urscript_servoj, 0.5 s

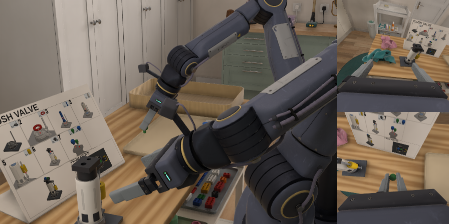R joints 10 25 40 112 116 -43 55, 490 -91 209, 49 10 -86, 21 -98 0, 19. L joints 41 -37 -13 138 49 42 90, 295 356 302, 85 -5 -52, -1 -100 8, 110. Torso joints 505. Base. Camera -20 947 670, 36 -87 -35, -92 -38 -1
servoj([0.1786, 0.4343, 0.7068, 1.9601, 2.0163, -0.7583, 0.9541]) # right
rq_move(212) # right
servoj([0.7149, -0.6391, -0.2201, 2.4001, 0.8583, 0.7354, 1.5700]) # left
rq_move(0) # left
set_torso([0.505])
set_base([0.000, 0.000, 0.0000])

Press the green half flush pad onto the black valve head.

servoj([-0.0658, 0.6571, 0.7766, 1.7240, 2.0355, -0.8966, 0.8081]) # right
rq_move(235) # right
servoj([0.7144, -0.6383, -0.2209, 2.3998, 0.8585, 0.7359, 1.5695]) # left
